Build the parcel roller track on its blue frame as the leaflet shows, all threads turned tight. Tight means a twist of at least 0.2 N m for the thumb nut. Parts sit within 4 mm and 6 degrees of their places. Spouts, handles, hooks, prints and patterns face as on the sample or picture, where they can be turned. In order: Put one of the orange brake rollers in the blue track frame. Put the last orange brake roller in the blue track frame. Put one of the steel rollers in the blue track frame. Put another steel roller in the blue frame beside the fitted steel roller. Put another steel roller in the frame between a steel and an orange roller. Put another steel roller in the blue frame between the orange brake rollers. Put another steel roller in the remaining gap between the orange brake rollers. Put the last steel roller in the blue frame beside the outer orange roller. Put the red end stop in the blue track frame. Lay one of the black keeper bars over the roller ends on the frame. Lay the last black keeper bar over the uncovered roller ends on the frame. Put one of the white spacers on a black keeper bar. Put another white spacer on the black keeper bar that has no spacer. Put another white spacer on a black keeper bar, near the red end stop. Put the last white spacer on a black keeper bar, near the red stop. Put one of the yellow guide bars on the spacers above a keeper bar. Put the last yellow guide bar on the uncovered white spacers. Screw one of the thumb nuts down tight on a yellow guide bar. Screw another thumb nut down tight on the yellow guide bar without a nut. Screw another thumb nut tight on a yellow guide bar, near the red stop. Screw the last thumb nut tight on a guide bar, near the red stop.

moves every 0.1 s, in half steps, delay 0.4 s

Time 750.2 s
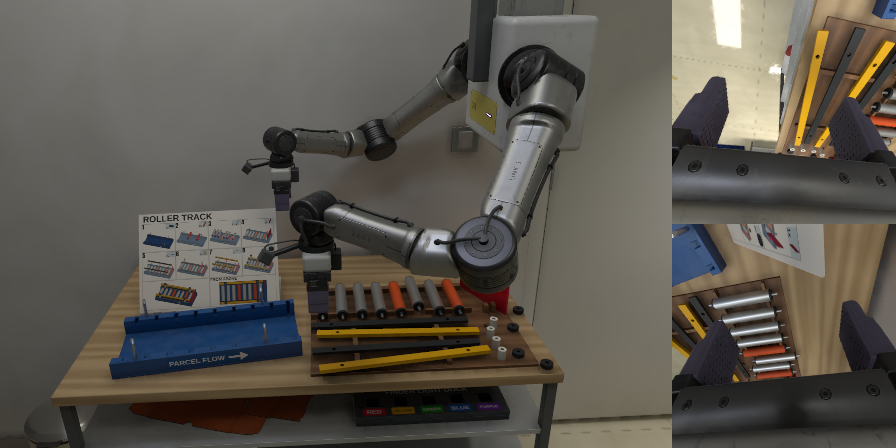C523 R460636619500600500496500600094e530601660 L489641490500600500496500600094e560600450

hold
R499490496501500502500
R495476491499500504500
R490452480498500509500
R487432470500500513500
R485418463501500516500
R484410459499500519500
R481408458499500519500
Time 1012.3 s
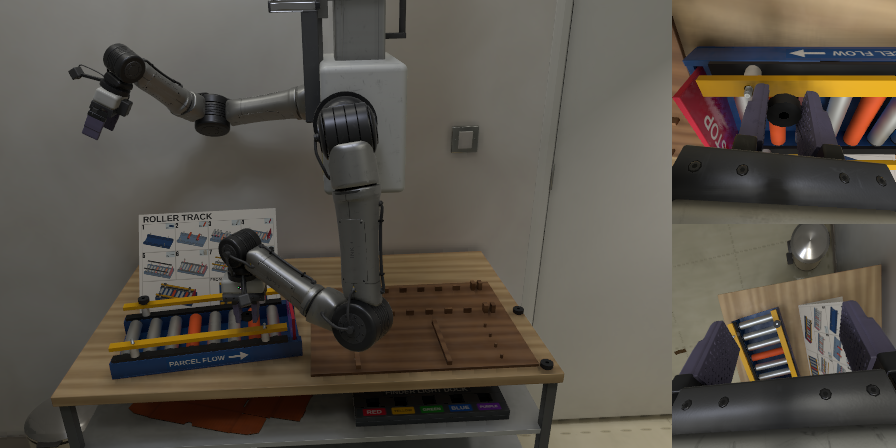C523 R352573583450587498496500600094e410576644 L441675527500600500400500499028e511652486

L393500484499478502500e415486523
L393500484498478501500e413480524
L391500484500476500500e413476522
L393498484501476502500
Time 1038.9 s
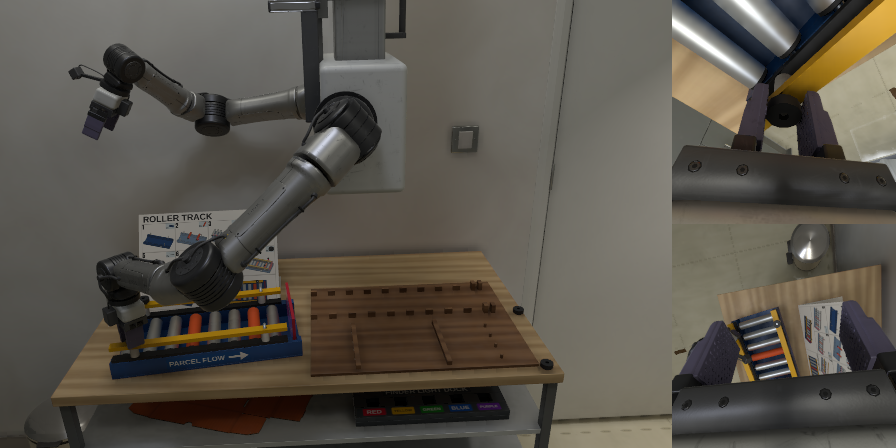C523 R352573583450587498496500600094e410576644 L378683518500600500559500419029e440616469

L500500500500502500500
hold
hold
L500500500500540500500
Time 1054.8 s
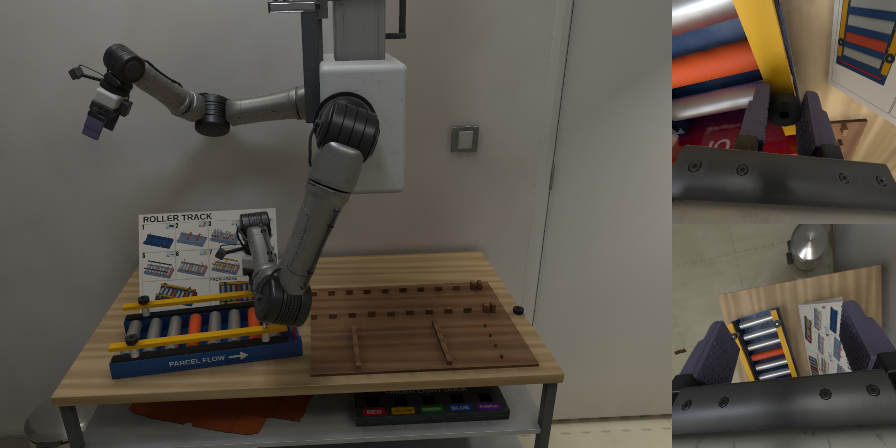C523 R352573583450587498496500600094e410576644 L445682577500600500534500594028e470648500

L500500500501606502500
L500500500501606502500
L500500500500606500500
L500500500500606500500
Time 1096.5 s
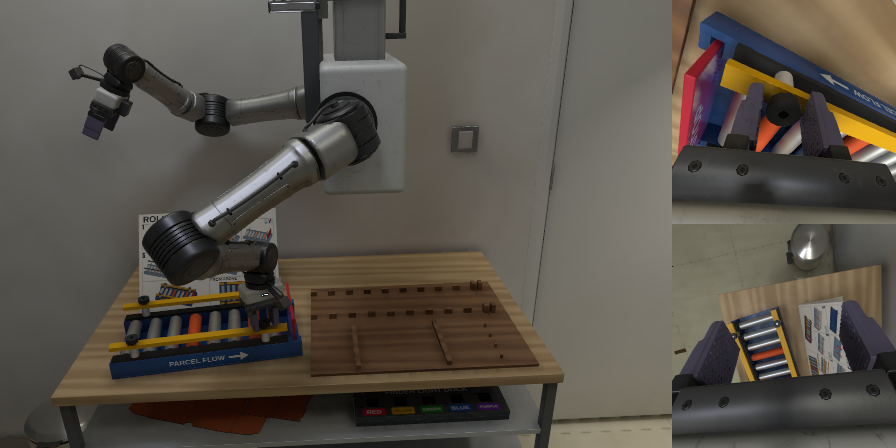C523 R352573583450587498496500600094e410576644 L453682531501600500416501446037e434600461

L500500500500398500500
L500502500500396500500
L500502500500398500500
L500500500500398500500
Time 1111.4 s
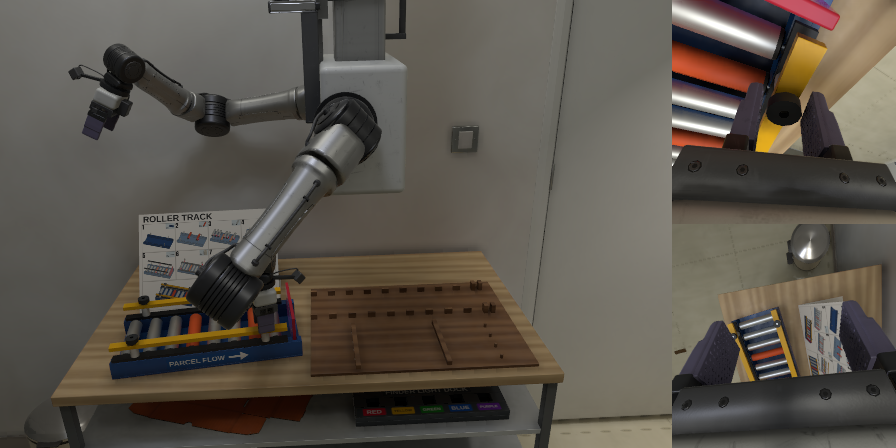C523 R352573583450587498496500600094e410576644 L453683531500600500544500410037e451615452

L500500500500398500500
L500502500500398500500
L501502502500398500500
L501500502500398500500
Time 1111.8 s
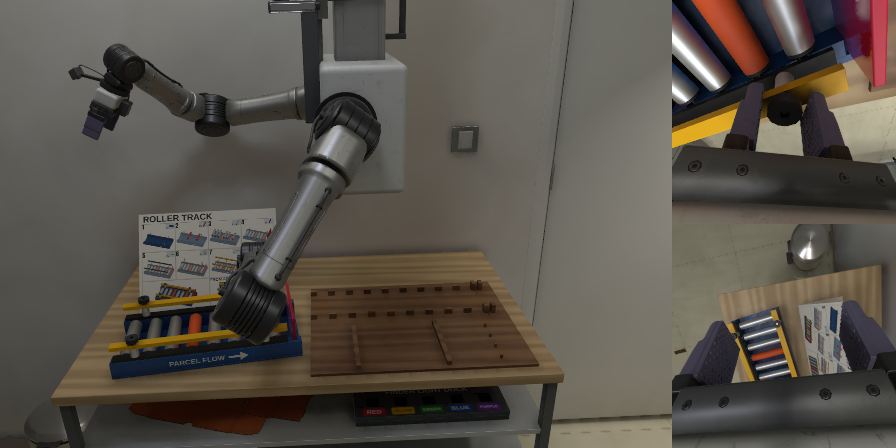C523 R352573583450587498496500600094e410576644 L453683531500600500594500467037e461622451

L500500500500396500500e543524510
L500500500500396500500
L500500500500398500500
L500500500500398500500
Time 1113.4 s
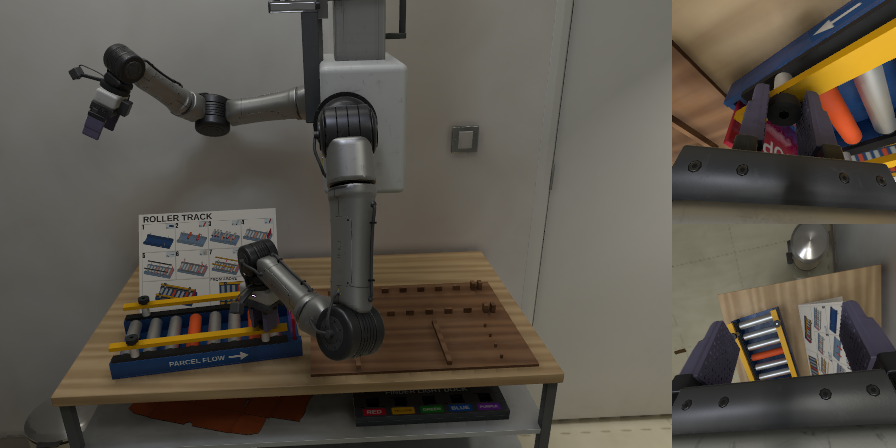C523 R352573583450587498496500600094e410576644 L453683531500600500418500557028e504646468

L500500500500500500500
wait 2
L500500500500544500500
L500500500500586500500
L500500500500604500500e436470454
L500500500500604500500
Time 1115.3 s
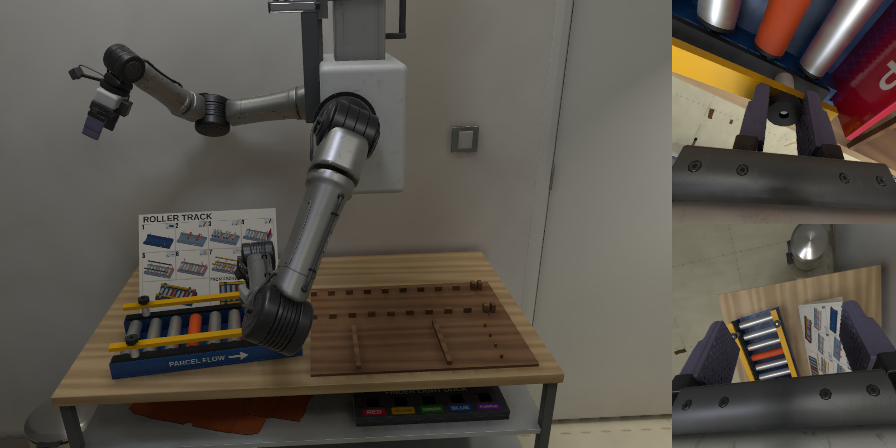C523 R352573583450587498496500600094e410576644 L453683531500600500593500536028e473630452

L500500500500606500500
L500500500500606500500
L501500502500606500500
L501500502500606500500
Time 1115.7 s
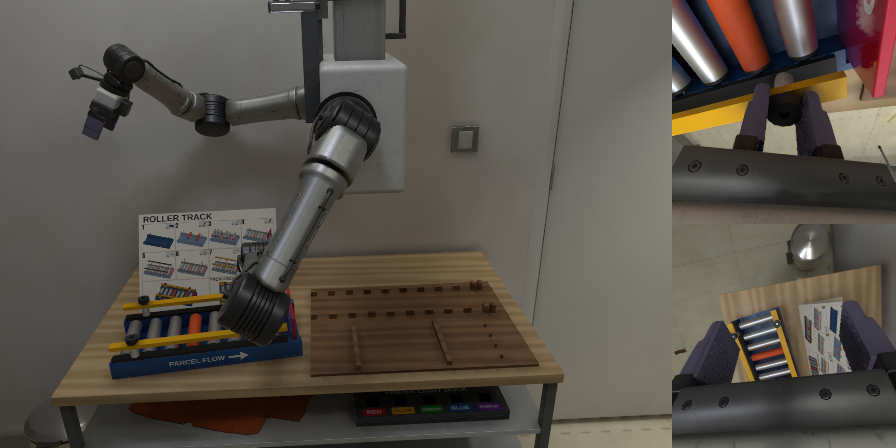C523 R352573583450587498496500600094e410576644 L453683531500600500592500461027e463623451

L500500500500606500500
L498500501500606500500
L500500500500608500500
L500498500500606500500
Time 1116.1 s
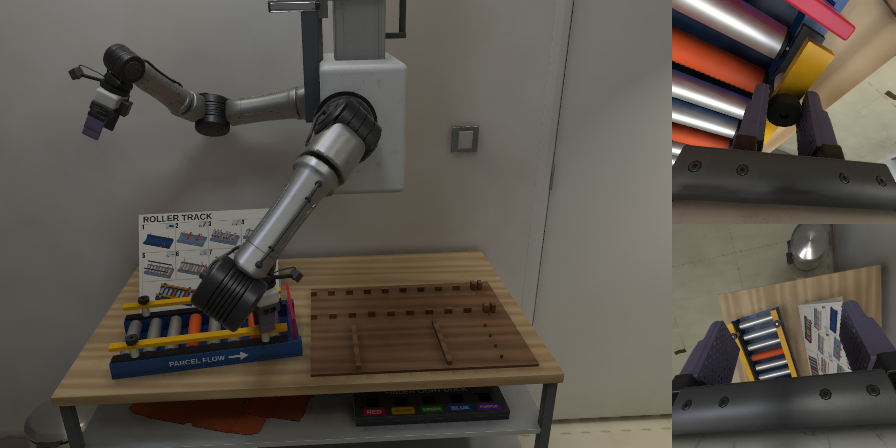C523 R352573583450587498496500600094e410576644 L453683531500600500538500407028e453616452

L500498500500606500500
L498498501500598500500
L500500500499562498500
L500500500499524498500
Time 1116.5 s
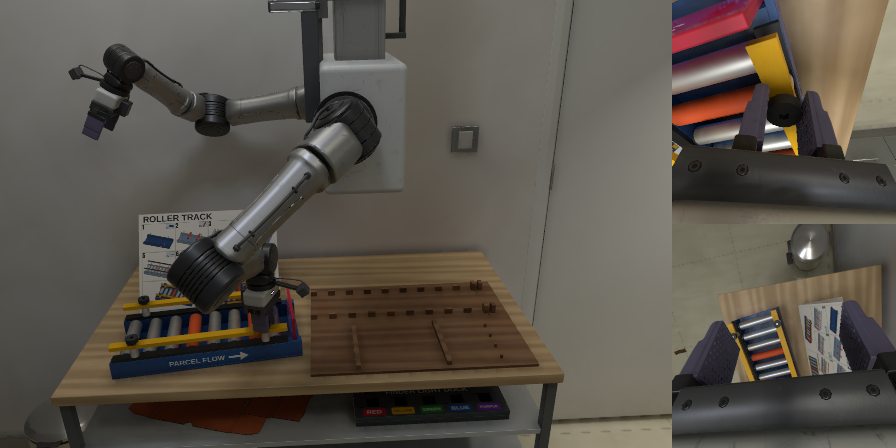C523 R352573583450587498496500600094e410576644 L453683531499600500462500408028e444609455

L500500500500506500500
hold
hold
L500500500500538500500
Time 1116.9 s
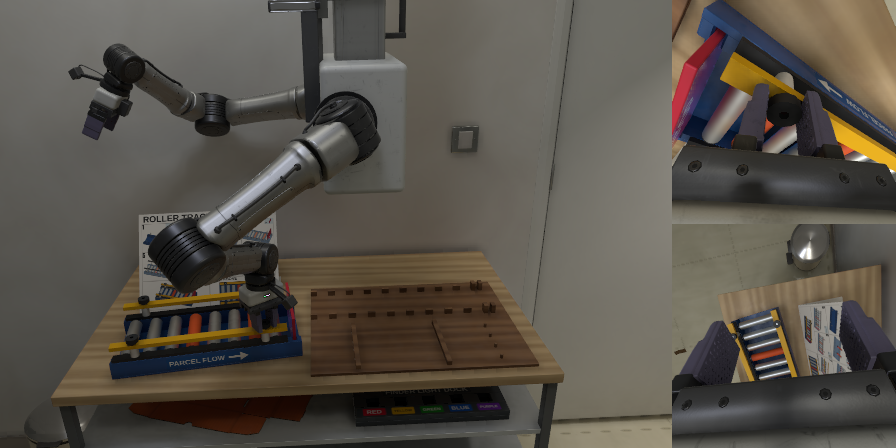C523 R352573583450587498496500600094e410576644 L453683531500600500419500442029e435601460

L500500500500572500500
L500498500500554500500
L500498500500518500500
L499498498500504500500
hold
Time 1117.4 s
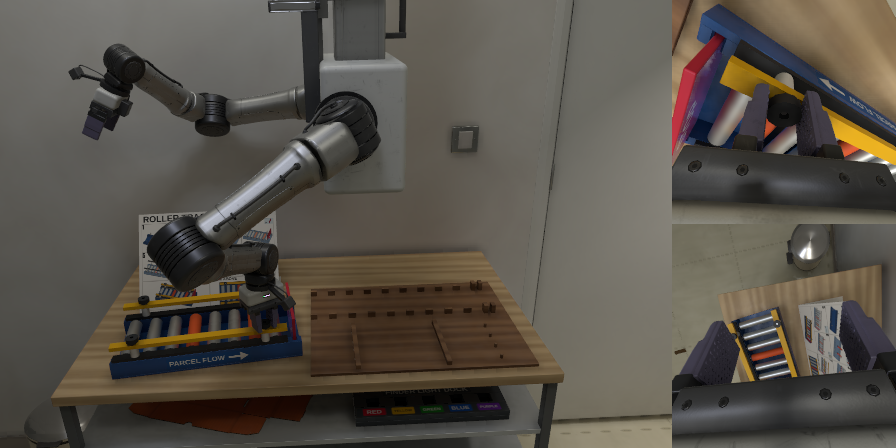C523 R352573583450587498496500600094e410576644 L453683531500600500412500452028e433600461

L499498498500502500511
hold
hold
hold
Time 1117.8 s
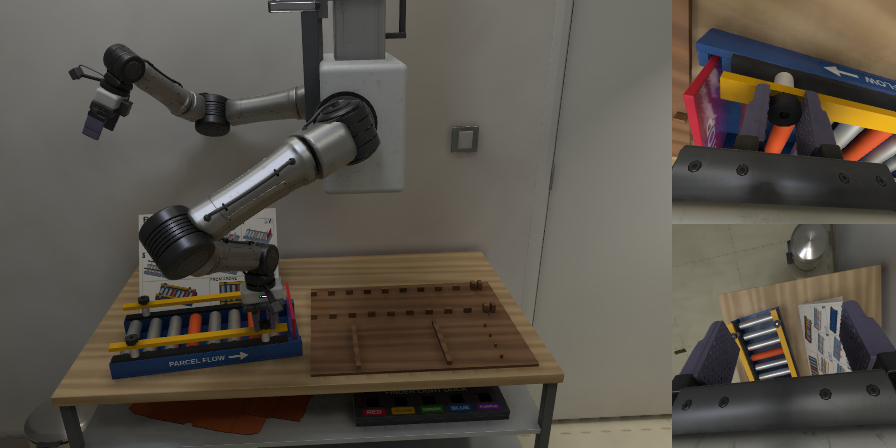C523 R352573583450587498496500600094e410576644 L453683532500600500404500474027e430597464

hold
hold
L500498500
L500486500
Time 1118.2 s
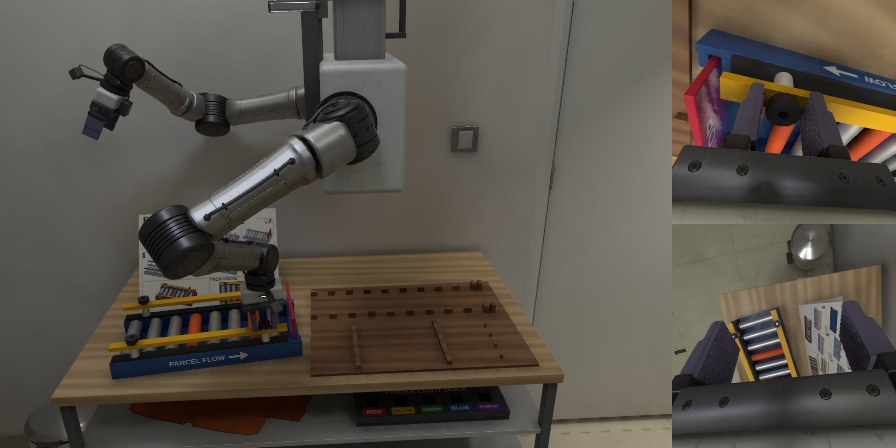C523 R352573583450587498496500600094e410576644 L453683531500600500403500474038e430597464

L502468499
L502446491
L500430479500500500540
L500428458500500500540
L503436439500500500540
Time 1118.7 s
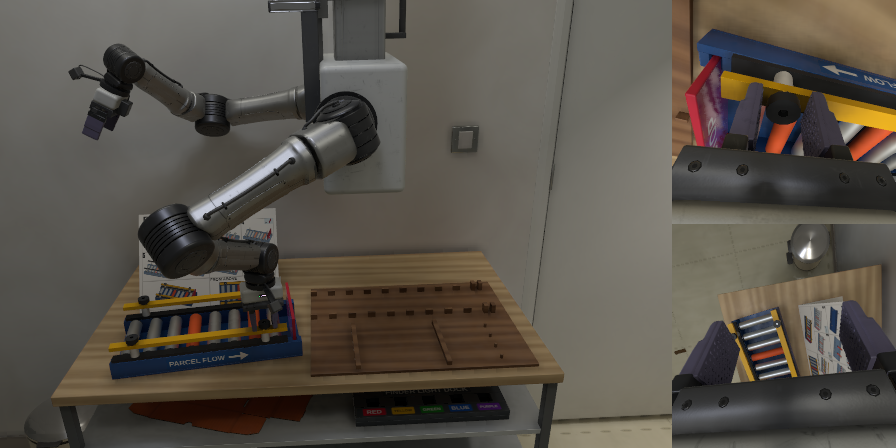C523 R352573583450587498496500600094e410576644 L453682531500600500403500474038e430596464

L504450430498500501540
L505460434499500498538e552456428
L505474453499500498500e551478439
L502484470e539492457
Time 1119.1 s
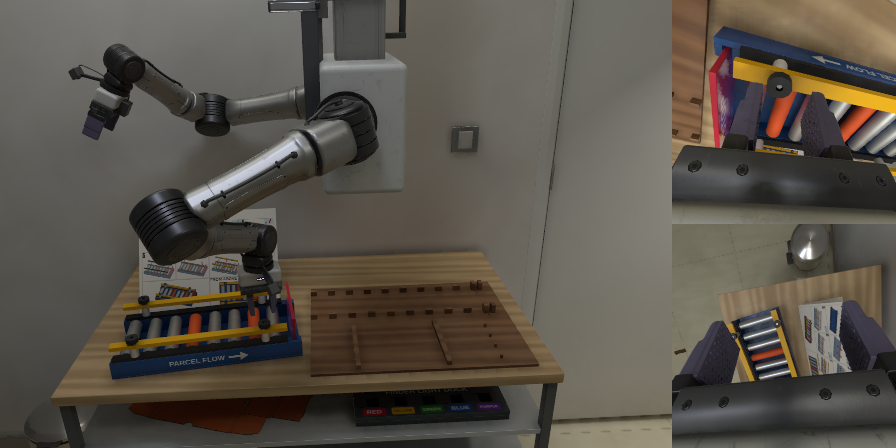C523 R352573583450587498496500600094e410576644 L453668527500600501403500474038e430586457

L500492485
hold
hold
hold
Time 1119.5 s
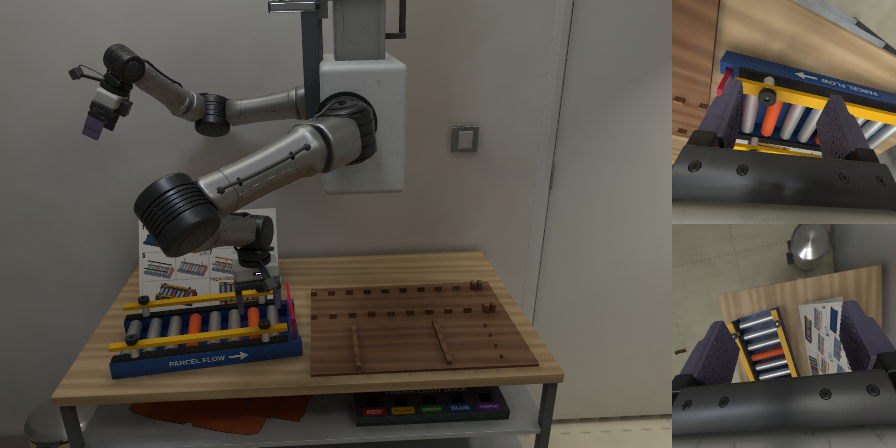C523 R352573583450587498496500600094e410576644 L454659513500600500403500474074e440576441

hold
hold
hold
hold
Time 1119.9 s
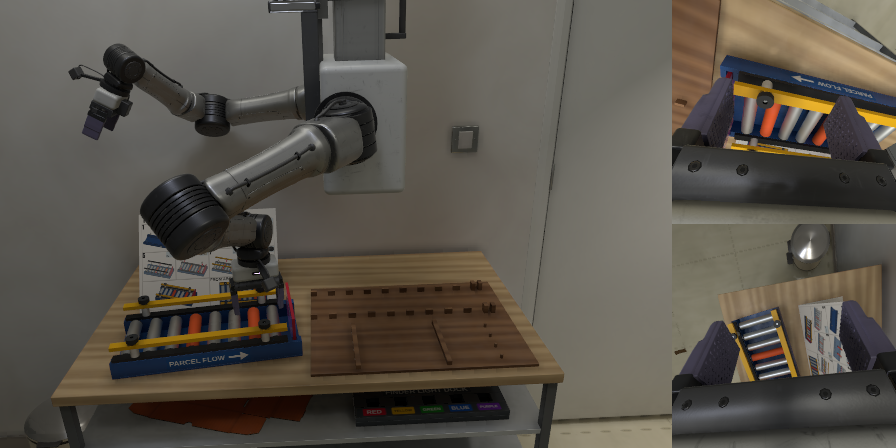C523 R352573583450587498496500600094e410576644 L454658511500600500403500474085e443576439

hold
hold
hold
hold
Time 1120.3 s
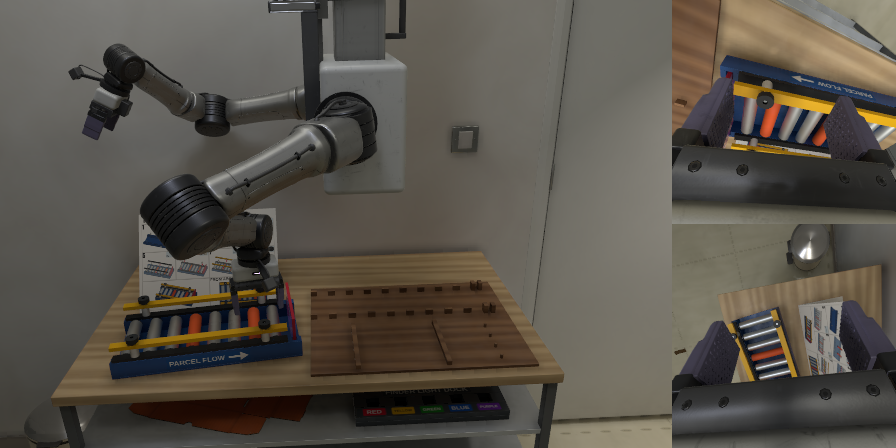C523 R352573583450587498496500600094e410576644 L454658511500600500403500474085e443576439

hold
hold
hold
hold
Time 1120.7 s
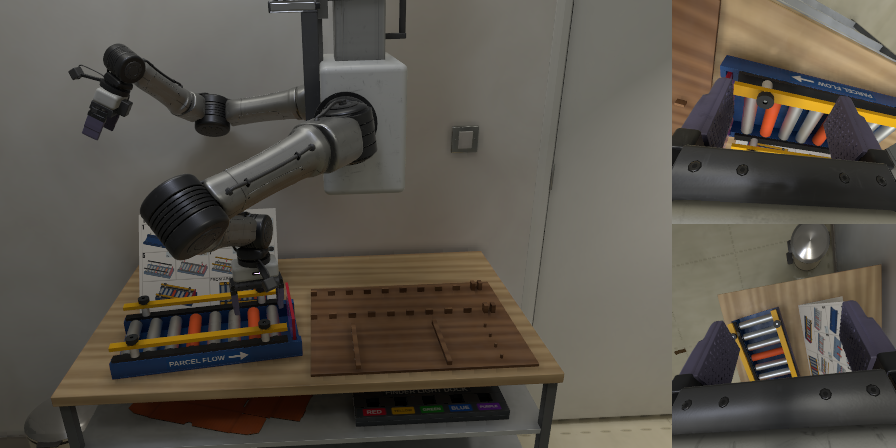C523 R352573583450587498496500600094e410576644 L454658511500600500403500474085e443576439

done
